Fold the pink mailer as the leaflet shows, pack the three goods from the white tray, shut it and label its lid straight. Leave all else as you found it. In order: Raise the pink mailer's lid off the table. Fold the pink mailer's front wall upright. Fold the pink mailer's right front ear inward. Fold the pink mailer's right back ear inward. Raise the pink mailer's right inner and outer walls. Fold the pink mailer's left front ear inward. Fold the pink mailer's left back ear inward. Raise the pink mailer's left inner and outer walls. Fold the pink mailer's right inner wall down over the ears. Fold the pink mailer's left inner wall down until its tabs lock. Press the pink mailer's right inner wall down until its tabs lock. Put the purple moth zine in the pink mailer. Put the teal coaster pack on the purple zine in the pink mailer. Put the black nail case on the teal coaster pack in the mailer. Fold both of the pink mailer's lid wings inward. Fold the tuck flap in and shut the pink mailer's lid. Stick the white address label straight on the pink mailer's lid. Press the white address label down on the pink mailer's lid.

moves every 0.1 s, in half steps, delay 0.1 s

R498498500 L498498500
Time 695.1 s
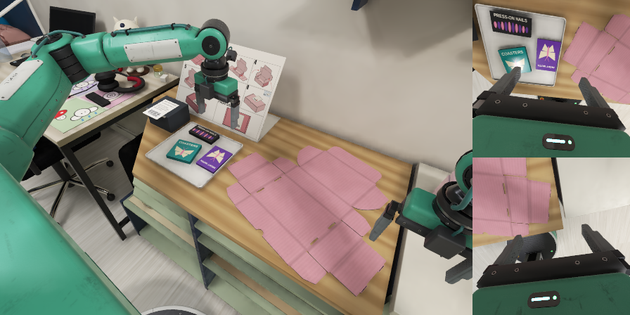C544 R580598293500600499580499440110e605557205 L489598393500600500580500440110e397555393

R498492500 L498492500
R498478498e500482502 L498478498e504482501
R498462498e500466502 L498462498e504466501
R498450498e501458504 L498452498e504458501
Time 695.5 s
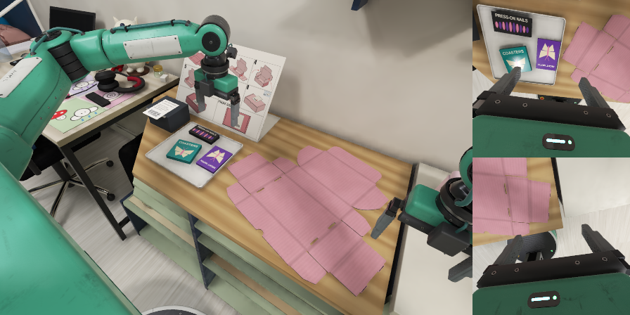C544 R580595293500600499580499440110e605555205 L490595393499600500580500440110e398554393

R498450500e501458506 L498450500e504458501
R498456500e501456504 L498454500e502458500
R498470500e500460502 L498470500e500464502
R498484498 L498486500
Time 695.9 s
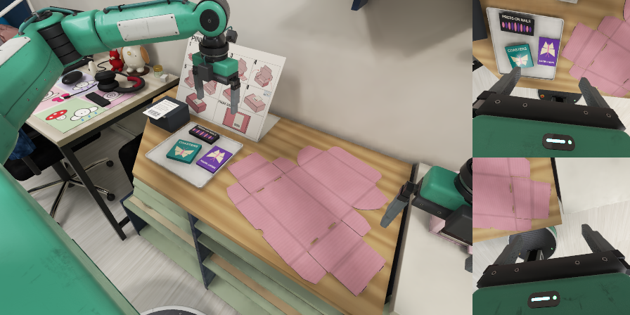C544 R580585293500600499580499440110e605546205 L489585393500600500580500440110e398544393

R498496498
L498500498
hold
hold
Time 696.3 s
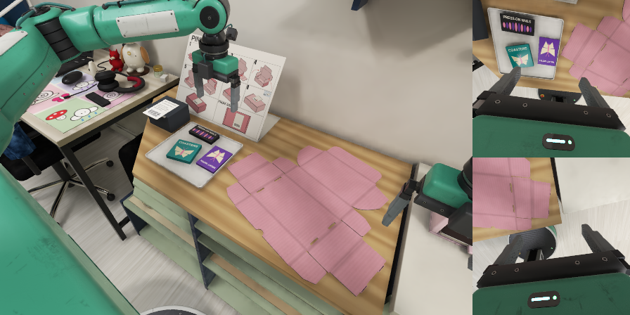C544 R580584293500600499580500440110e605543205 L489584393499600500580500440110e398542393

B499501499
B492505491
B481512481
B476515476
B481512481
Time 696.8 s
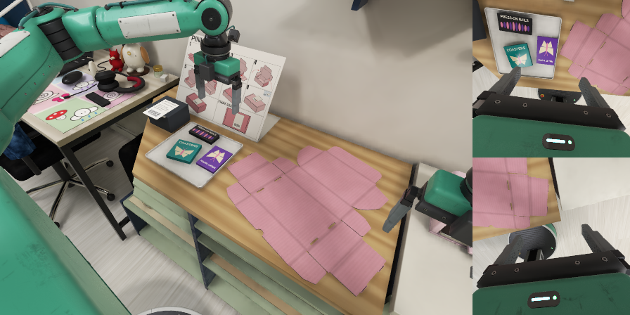C544 R579585290500600499579500439110e599543199 L490585391499600500579501439110e398542393

hold
hold
hold
hold
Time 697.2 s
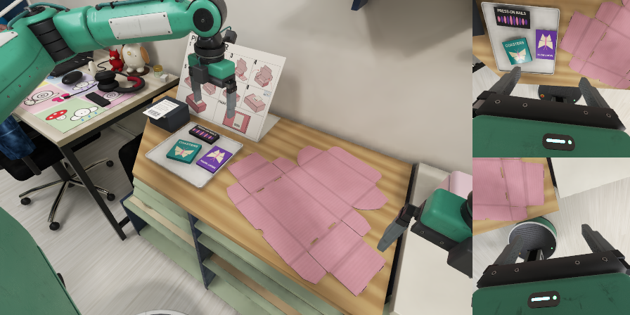C544 R572584281501600500577499436110e592543192 L488584386500600500577500436110e397542392

hold
hold
hold
hold
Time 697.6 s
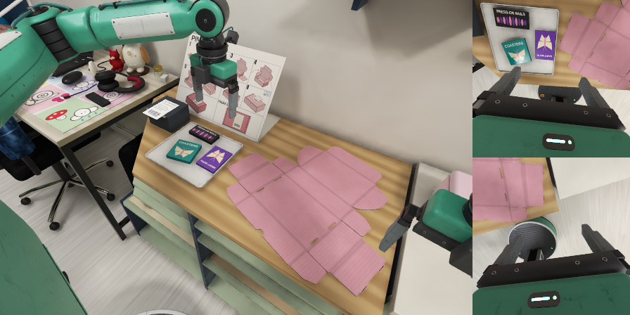C544 R573584281500600499577499436110e593543192 L489584386500600500577500436110e397542392

hold
hold
L526516465505504495460
L557534432510510489460
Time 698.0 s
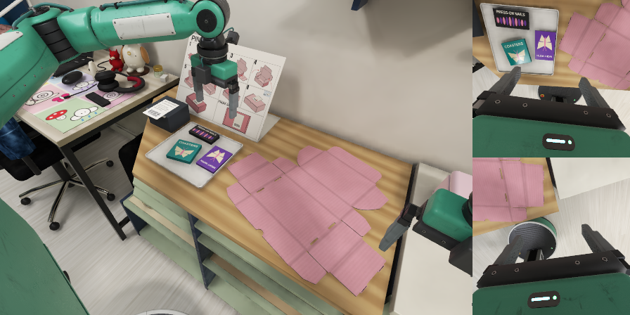C544 R573584281500600499577500436110e593543192 L489584386499600500577500436110e397542392

L574542416512512488460
L573538418512512486473e572512495
L569540418512512486500e570510493
L567538419510512485500
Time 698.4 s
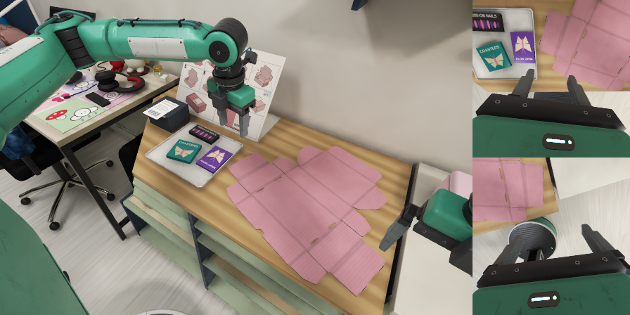C544 R573584281500600499577500436110e593543192 L503593371508599508571500430062e410545392

L569538420510512487500
L569538420510512487500
L569540420512512486500
L564536425510510487500
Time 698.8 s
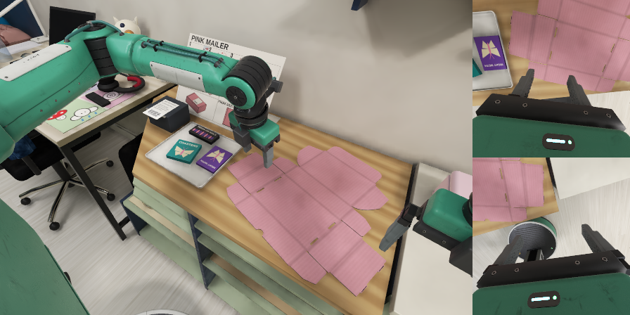C544 R573584281500600499577499436110e593544192 L519601354518597515565500424062e427549389

L538520453505506491500e549508481
L511508483e517498495
L496498499500500498500
L494498501
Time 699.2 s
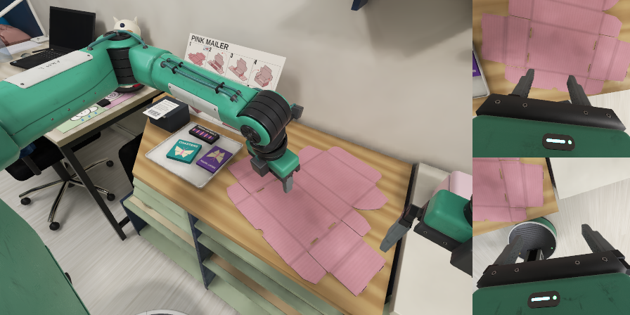C544 R573585281500600499577500436110e593544192 L528607343525595519561500421062e438551385

hold
R496500501502502502500
R491500509503504505500
R481500517505508509500e502498510
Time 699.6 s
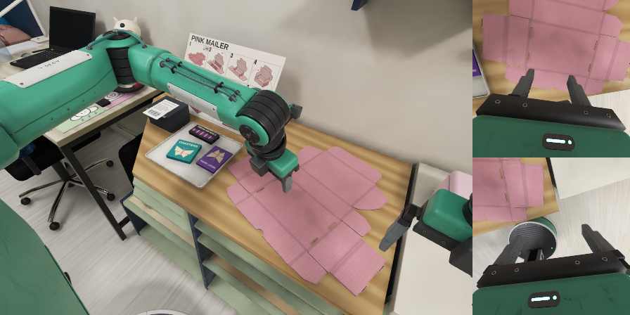C544 R573585282499600500576500435110e593544192 L528607343525595519561500421062e438550385

R472502526508512515500e502496512
R462502535511516522500e502496512
R455500544512522530500e503504519
R447494555513526536500e505506519
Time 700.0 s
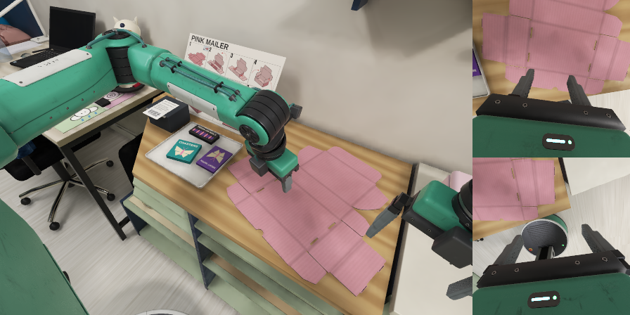C544 R568585287489599506570512429110e593543194 L528607343525595519561500421062e438550385

R442490562514532541500e503504519 Le498508498
R439482570515540547500e503504523
R439472580512546554500e504508527
R442460586509550560500e503504531
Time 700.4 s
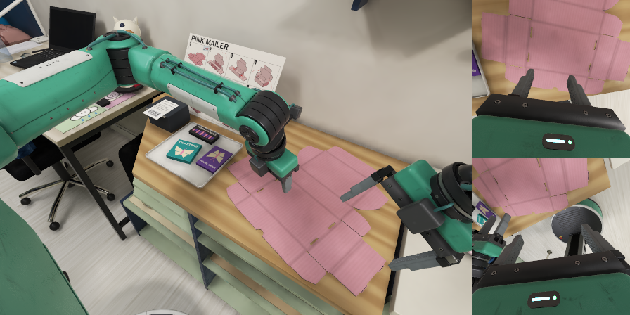C544 R556584300463591521544537418110e594544198 L528607343525595519561500421062e437551385

R449452595506556568500e503506531
R462444601503562573500e502504529
R480436606498566579500e503506531
R499432611493570584500e502512537
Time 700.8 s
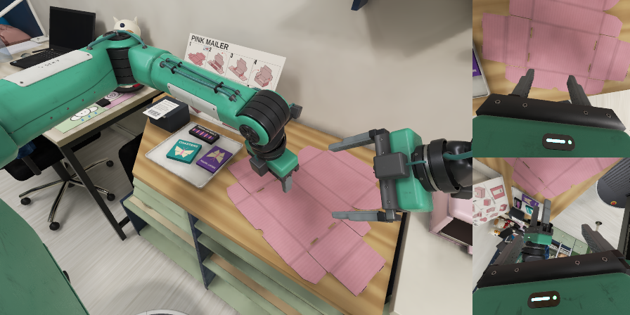C544 R547576317440569541495548412110e594544204 L528607343525595519561500421062e438551385

R523432615490572590500e502510539
R547444612488574593500e500512536
R570452608485574597500e498510536
R590470599481574598500
